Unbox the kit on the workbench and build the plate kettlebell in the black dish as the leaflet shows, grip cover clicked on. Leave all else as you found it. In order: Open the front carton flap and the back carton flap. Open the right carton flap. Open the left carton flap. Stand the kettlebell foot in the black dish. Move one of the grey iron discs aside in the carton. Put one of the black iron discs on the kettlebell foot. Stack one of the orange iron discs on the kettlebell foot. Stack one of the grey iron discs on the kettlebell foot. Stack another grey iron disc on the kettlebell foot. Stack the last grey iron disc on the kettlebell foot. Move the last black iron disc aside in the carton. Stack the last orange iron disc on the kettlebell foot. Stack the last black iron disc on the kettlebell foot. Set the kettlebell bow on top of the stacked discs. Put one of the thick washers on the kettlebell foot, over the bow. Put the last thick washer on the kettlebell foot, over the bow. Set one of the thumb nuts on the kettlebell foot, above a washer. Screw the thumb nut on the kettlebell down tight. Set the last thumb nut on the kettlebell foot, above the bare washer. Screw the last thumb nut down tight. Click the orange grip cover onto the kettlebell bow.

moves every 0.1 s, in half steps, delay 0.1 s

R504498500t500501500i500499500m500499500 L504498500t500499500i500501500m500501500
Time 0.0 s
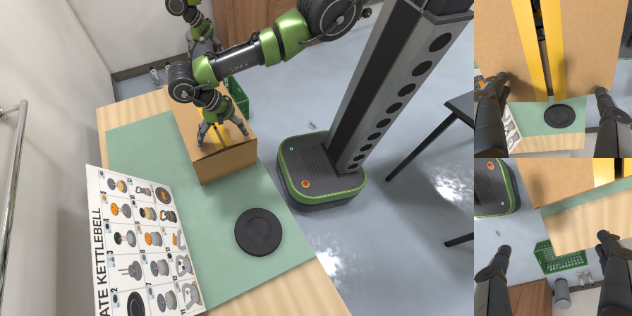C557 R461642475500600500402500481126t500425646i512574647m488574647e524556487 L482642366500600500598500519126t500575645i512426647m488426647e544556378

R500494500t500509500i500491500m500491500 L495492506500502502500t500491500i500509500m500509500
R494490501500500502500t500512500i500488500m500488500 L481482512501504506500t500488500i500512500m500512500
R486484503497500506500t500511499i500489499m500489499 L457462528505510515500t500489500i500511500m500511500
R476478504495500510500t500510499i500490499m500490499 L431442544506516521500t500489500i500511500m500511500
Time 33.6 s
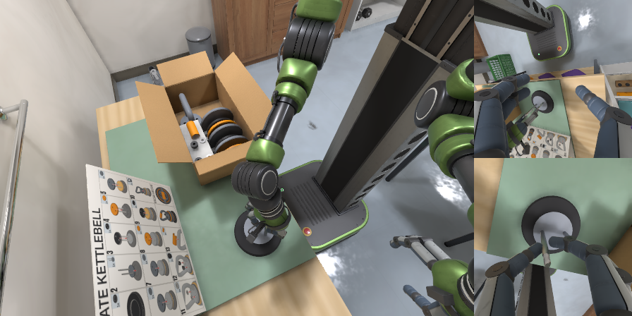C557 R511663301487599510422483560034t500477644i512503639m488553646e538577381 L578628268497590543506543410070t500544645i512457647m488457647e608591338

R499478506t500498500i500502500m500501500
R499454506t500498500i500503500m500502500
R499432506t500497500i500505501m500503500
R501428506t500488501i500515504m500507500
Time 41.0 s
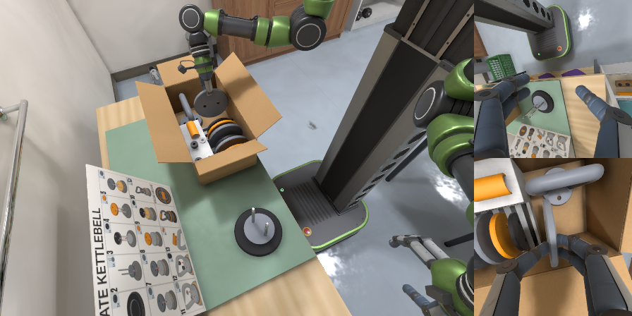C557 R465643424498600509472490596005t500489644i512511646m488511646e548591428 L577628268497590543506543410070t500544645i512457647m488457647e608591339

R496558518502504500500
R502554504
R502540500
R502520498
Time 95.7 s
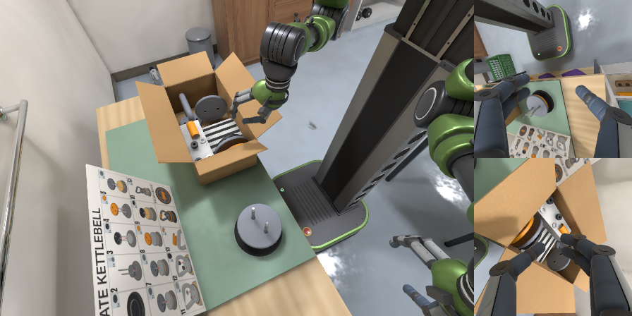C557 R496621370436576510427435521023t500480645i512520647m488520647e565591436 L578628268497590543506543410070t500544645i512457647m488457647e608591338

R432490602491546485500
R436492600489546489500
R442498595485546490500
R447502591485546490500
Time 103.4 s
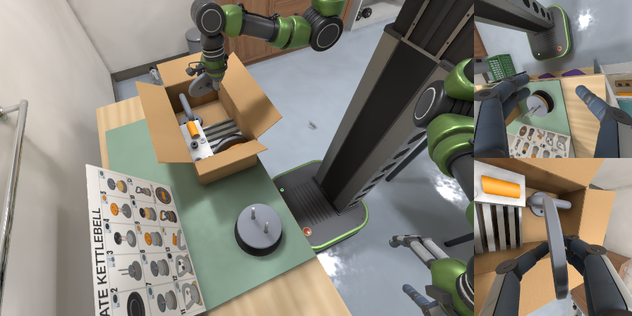C557 R469625411464583542451445567005t500488644i512510647m488511646e559592427 L577628268497590543506543410070t500544645i512457647m488457647e608591339

R536468421520460522500
R538472417520458522500
R541474414518458522500
R543478408516458522500
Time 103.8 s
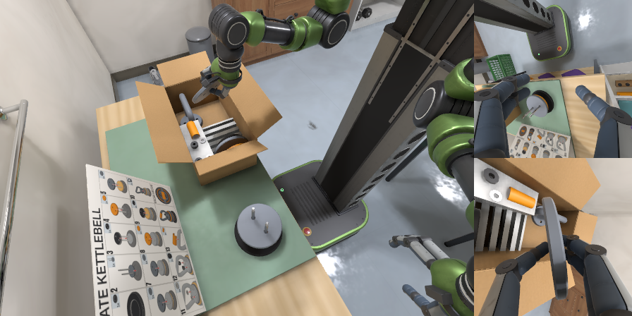C557 R473620398445573541445432548005t500488644i512510647m488510646e563592430 L577628268497590543506543410070t500544645i512457647m488457647e608591339

R546482404514458523500
R548486396510458523500
R551490390508458523500
R553494387506456525500
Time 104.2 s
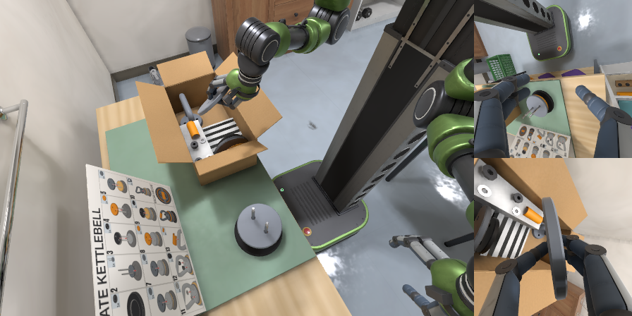C557 R480618382428562532445421528005t500488644i512510647m488510646e564592433 L577628268497590543506543410070t500544645i512457647m488457647e608591339

R555498385506456525500
R555498385504456524500
R556498383504456524500
R556498383504456524500i500476487
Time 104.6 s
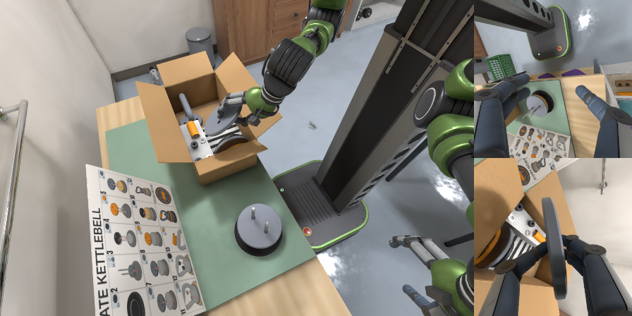C557 R487618363415550514451413512005t500487644i512510646m488510646e562592434 L578628268497590543506543410070t500544645i512457647m488457647e608591339

R555500385504456524500
R553506389502456524500
R551514394499456526500
R548524402497456526500
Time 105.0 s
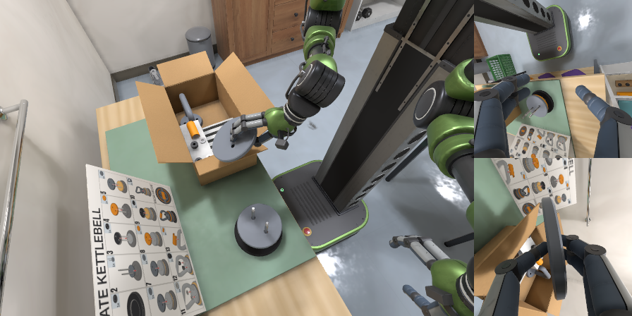C557 R496618343408538493462407499005t500487644i512510646m488510646e560592431 L578628268497590543506543410070t500544645i512457647m488457647e608591339

R545532410495456528500
R540540418491458527500
R538546421489458527500
R535552425487458527500
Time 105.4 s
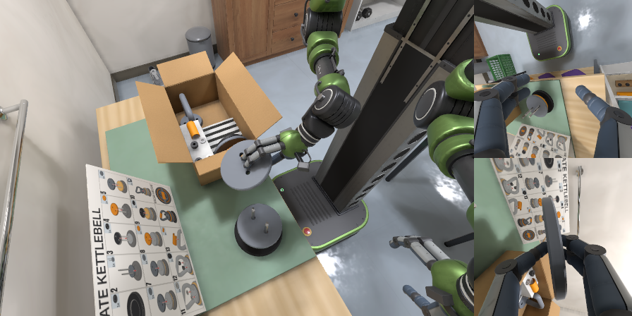C557 R503623327407523470478403494005t500487644i512509646m488510646e559592428 L578628268497590543506543410070t500544645i512457647m488457647e608591339

R535556429489458527500
R533570435490460523500
R528584442490464519500
R520592458493472513500
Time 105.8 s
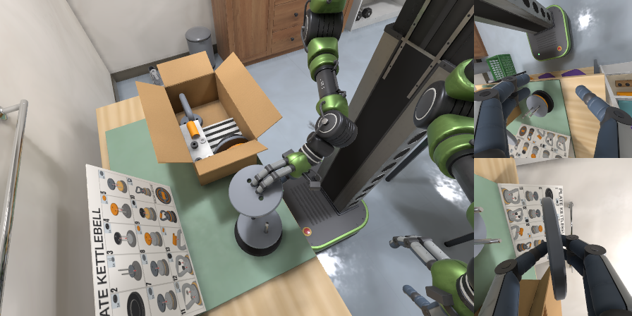C557 R509633314415507448494400497005t500487644i512509646m488510646e559592426 L578628268497590543506543410070t500544645i512457647m488457647e608591339

R515588471495480508500
R507562487
hold
hold
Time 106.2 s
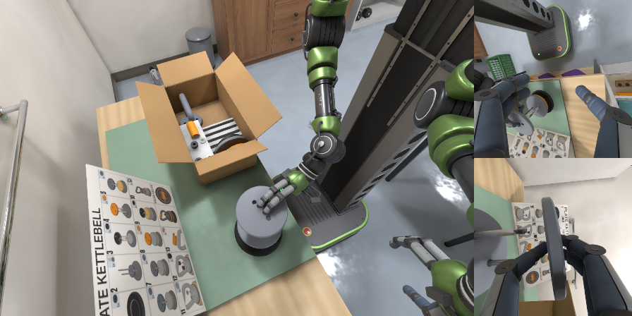C557 R512648307422500437500400499005t500487644i512509646m488509646e559592420 L578628268497590543506543410070t500544645i512457647m488457647e608591339

R500496502498500500500
hold
hold
hold
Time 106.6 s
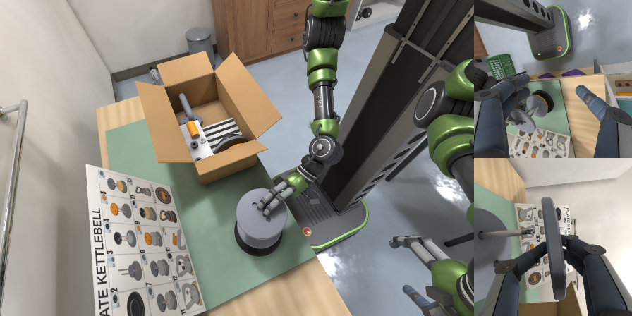C557 R512649307422500437500400500005t500487644i512509646m488509646e559592419 L578628268497590543506543410070t500544645i512457647m488457647e608591339

R498504504491500511500
R498514504484498519500
R499524506484496519500
R504526504489496511500
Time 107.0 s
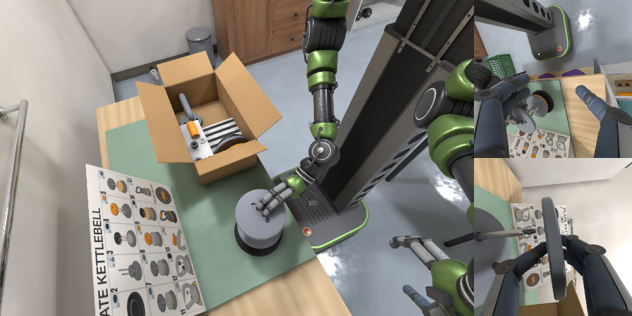C557 R511651307423493437506400505005t500487644i512509646m488509646e559591417 L578628268497590543506543410070t500544645i512457647m488457647e608591339

R504524502
R502524502
R502526502
R502528502
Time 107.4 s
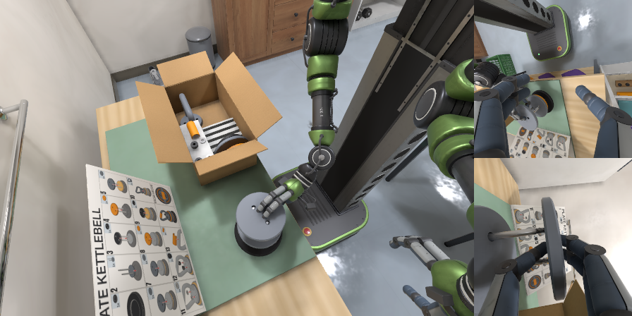C557 R511656307424488436508401508005t500487644i512509646m488509646e559591412 L578628268497590543506543410070t500544645i512457647m488457647e608591339

R502520502
R500510502
hold
hold
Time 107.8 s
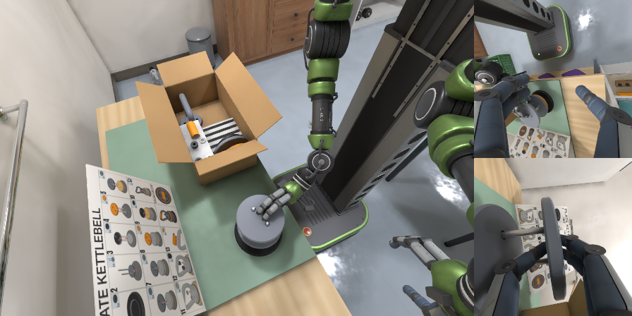C557 R511659307424489436508401508005t500487644i512509646m488509646e558590408 L578628268497590543506543410070t500544645i512457647m488457647e608591339

R502494502
hold
R502496504505500494500t500516493i500488495m500488495
R503494506514502485500t500501500i500499500m500499500
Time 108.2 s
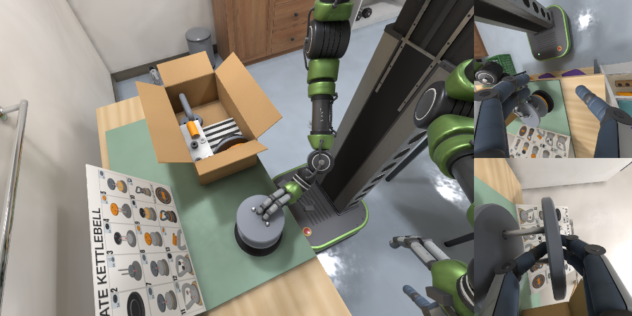C557 R511660307424489436508401508005t500487644i512509646m488509646e558590408 L578628268497590543506543410070t500544645i512457647m488457647e608591339

R503494506522500476500t500499500i500502500m500502500
R506494505529500469500t500500499i500504500m500504500
R508500505530498465500t500501498i500506500m500506500
R513506509530500463500t500501498i500510500m500509500
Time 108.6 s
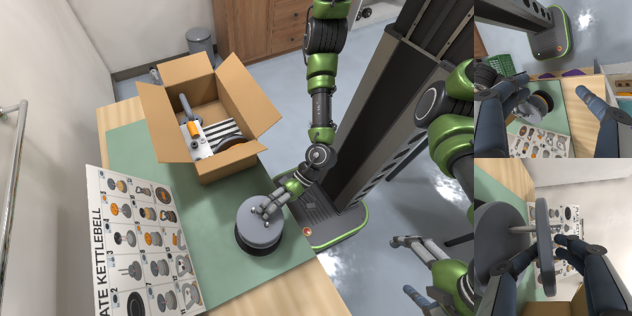C557 R512660308423507436495400495018t500476647i512511646m488511646e558591414 L578628268497590543506543410070t500544645i512457647m488457647e608591339

R524514518527498467500
R537518530523498472500
R550518541516498481500t500508498m500503501
R561514552509500489500t500508498
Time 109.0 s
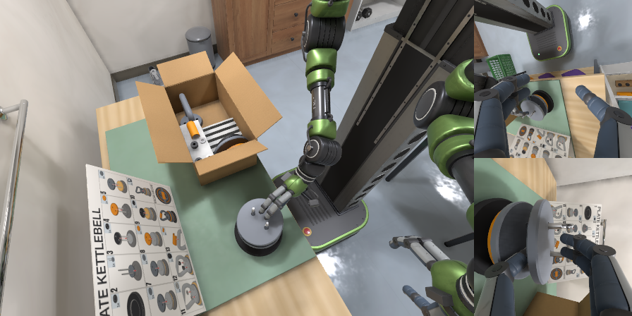C557 R515663310427530439477405480030t500472646i512520646m488519646e558592418 L578628268497590543506543410070t500544645i512457647m488457647e608591338

R565490557t500509497
R567456559
R553416551502506496500t500508498
R534386542505514490500t500503500
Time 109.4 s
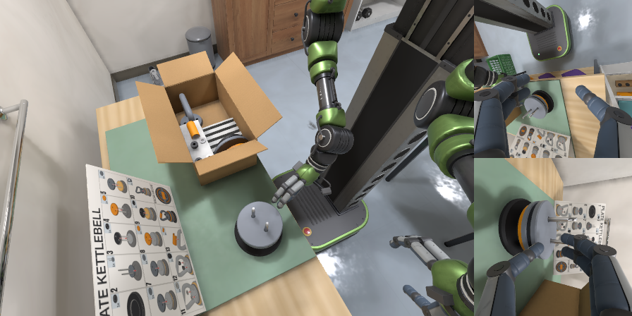C557 R526660319428534440474406478024t500479644i512520646m488520647e559592427 L578628268497590543506543410070t500544645i512457647m488457647e608591338

R511372531510524485500t500500501
R494370522512532479500t500498502
R480380522512538477500
R469396527510542475500
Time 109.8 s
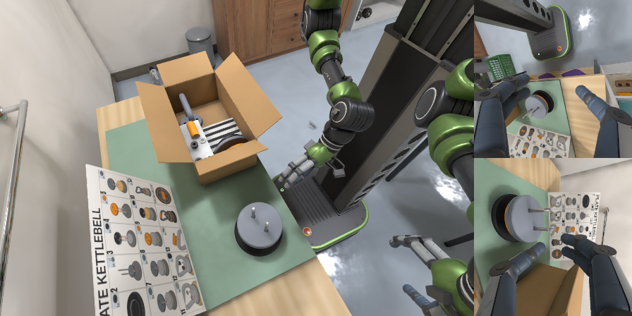C557 R528641324425544451463410477023t500480645i512520646m488520647e559592433 L578628268497590543506543410070t500544645i512457647m488457647e608591338

R462418536509544475500
R457438546506546477500
R453454552504546476500
R448468557502546478500
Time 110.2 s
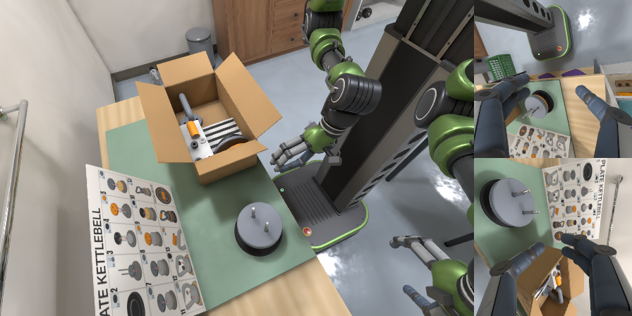C557 R522628330423557472445418484024t500479646i512520646m488520647e559592429 L578628268497590543506543410070t500544645i512457647m488457647e608591338

R446476561500546478500
R446480563498546480500
R446482563498546480500
R446482563498546480500
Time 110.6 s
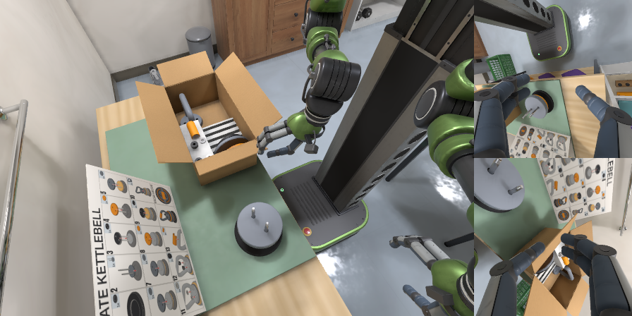C557 R513624340426567491433426500024t500479646i512520646m488520647e559592428 L578628268497590543506543410070t500544645i512457647m488457647e608591338

R446482563498546480500
R446482563498546478500
R446484563498546478500
R446486561498546478500
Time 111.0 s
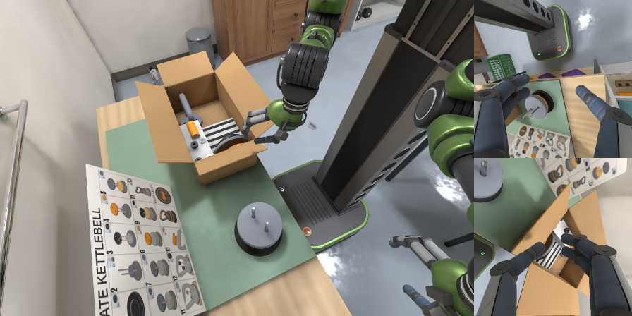C557 R504622351435576509427435519024t500479646i512520646m488520647e559592426 L578628268497590543506543410070t500544645i512457647m488457647e608591338

R450490557496546480500
R455492554492546481500
R459498550488544481500
R463502547488544479500
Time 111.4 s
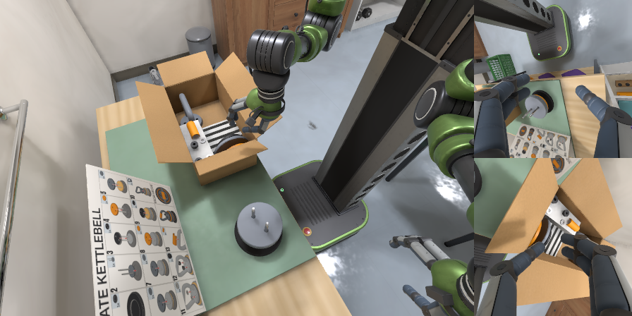C557 R496620360449583521427445540024t500479646i512520646m488520647e557592424 L578628268497590543506543410070t500544645i512457647m488457647e608591338

R468508543486542477500
R472512537486540477500
R479518532482540476500
R483522527480538476500
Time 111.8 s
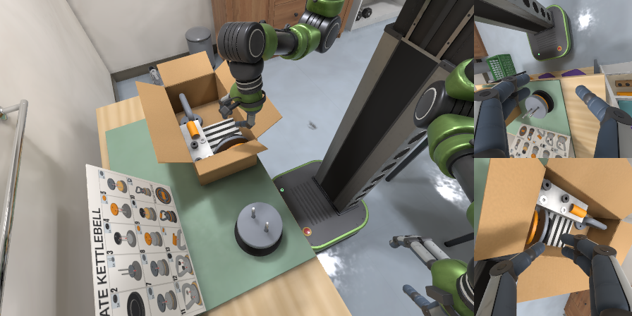C557 R491622367466591525433458561024t500479646i512520646m488520647e555592423 L578628268497590543506543410070t500544645i512457647m488457647e608591338

R488526523478538478500
R490530519476538480500
R492534519476538480500
R492536519474538479500
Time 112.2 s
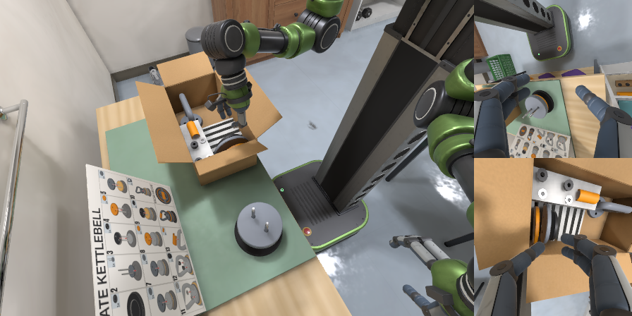C557 R489627370483597519444475579024t500479646i512520646m488520647e555592423 L578628268497590543506543410070t500544645i512457647m488457647e608591338

R492548521470534479500
R492564521466526479500
R492582523464518478500
R492590523464510480500
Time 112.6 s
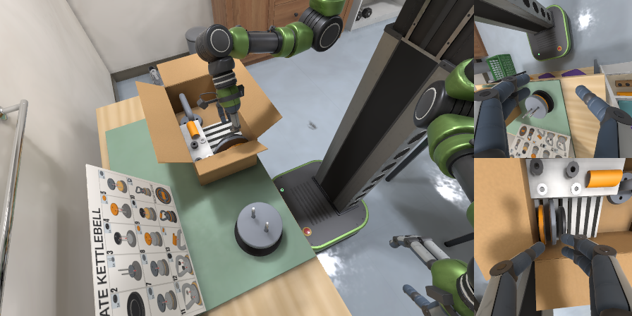C557 R488636373498600504457496590024t500479646i512520646m488520647e557592426 L578628268497590543506543410070t500544645i512457647m488457647e608591339

R494576522469506487500
R497548514
hold
hold
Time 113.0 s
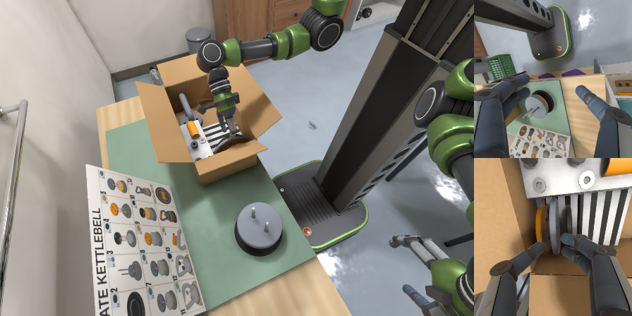C557 R487647375505599488461513591024t500479646i512520646m488520647e558592427 L577628268497590543506543410070t500544645i512457647m488457647e608591338

hold
hold
R504510498514498505500t500503499i500499500m500498499
R504522496527498511500t500506498i500496499m500495499
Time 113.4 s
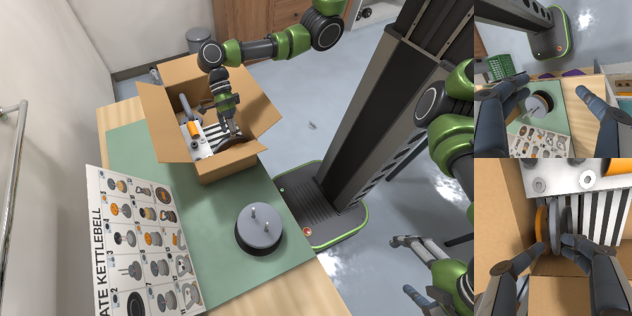C557 R487647375505599488461513591024t500479646i512520646m488520647e559592427 L578628268497590543506543410070t500544645i512457647m488457647e608591338

R507530493537498516500t500502499i500499500m500498499
R507532493535500515500t500505499i500497499m500496499
R504532496523500512500t500498501i500500501m500501501
R504532500
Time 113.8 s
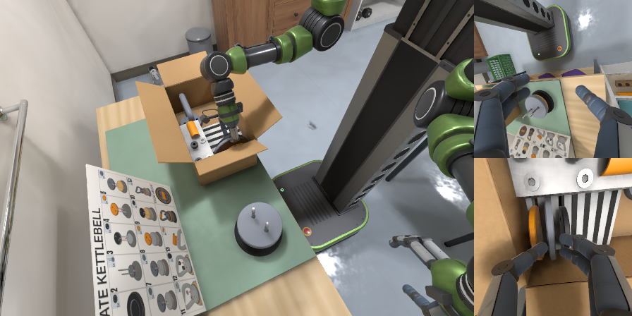C557 R487652375498600506460493591016t500484644i512518646m488516646e558592426 L578628268497590543506543410070t500544645i512457647m488457647e608591338

R502524502504500502500
hold
hold
hold
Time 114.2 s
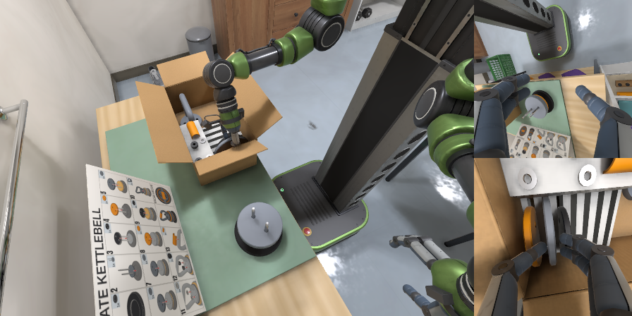C557 R487656375496599509460490591019t500482645i512518647m488518647e558592426 L578628268497590543506543410070t500544645i512457647m488457647e608591338

Rt500498501
hold
Rt500504501i500494500m500494500
R502500498
Rt500505500i500494500m500494500
R502500498t500500499i500494500m500494500
Ri500497500m500498500
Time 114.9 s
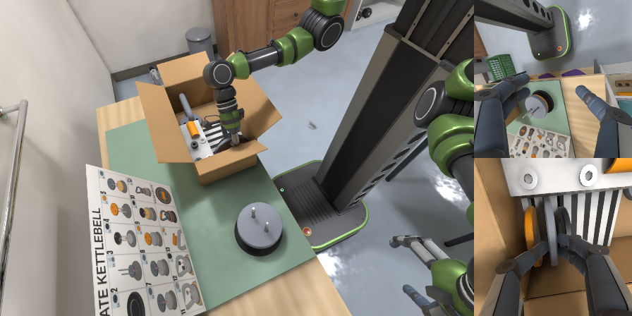C557 R487656374496599509460490591010t500486646i512513647m488513647e558592426 L578628268497590543506543410070t500544645i512457647m488457647e608591338

Rt500513495i500490496m500490496
Rt500526487i500483491m500482491
R502498500t500533480i500476486m500475486
Rt500531481i500475486
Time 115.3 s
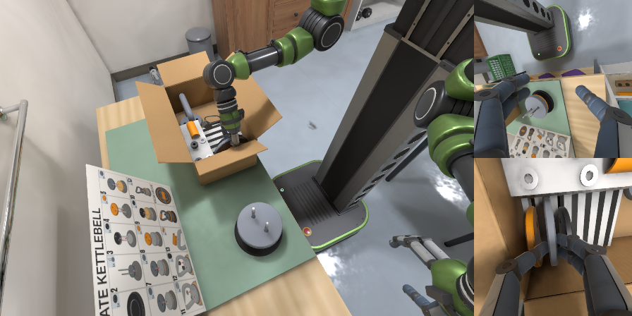C557 R487656374496599509460490591006t500488645i512511647m488511647e558592426 L578628268497590543506543410070t500544645i512457647m488457647e608591338

Rt500530482
hold
hold
R502496500
R502494500
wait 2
R502468500
R502442500
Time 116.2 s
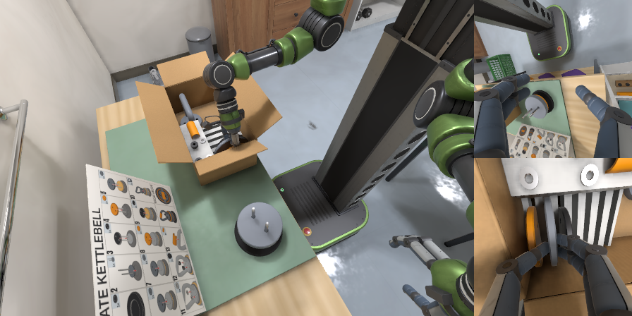C557 R488656374496599510460490591005t500488644i512511647m488511647e558592426 L577628268497590543506543410070t500544645i512457647m488457647e608591339

R500420502
R499408506
R496430516
R492458523
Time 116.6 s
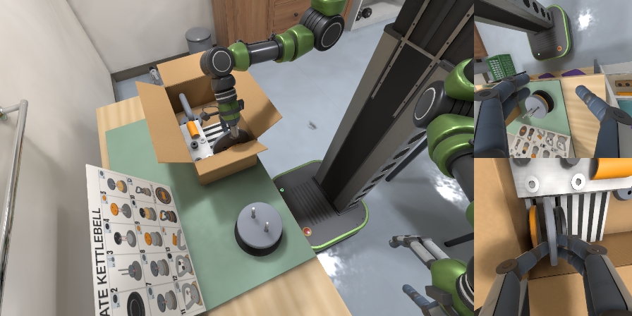C557 R487645375496599509460490591005t500488644i512511647m488511647e559592427 L577628268497590543506543410070t500544645i512457647m488457647e608591339

R492490521
R495504514
R499506506
R502500502
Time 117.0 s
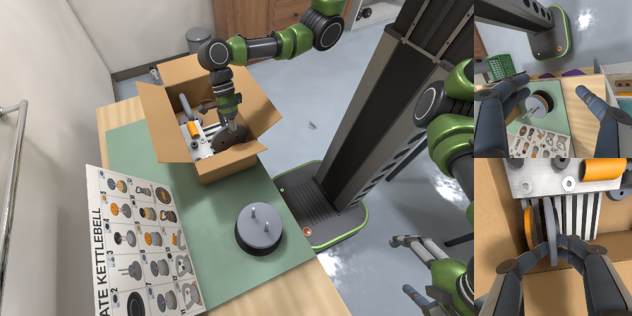C557 R486644378496599509460490591005t500488644i512511647m488511647e559592427 L577628268497590543506543410070t500544645i512457647m488457647e608591339

hold
Rt500529483m500474485
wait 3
R502504500t500523488i500480490m500480490
R502510500t500508497i500493497m500493497
R502528502496500498500t500499500i500501500m500501500
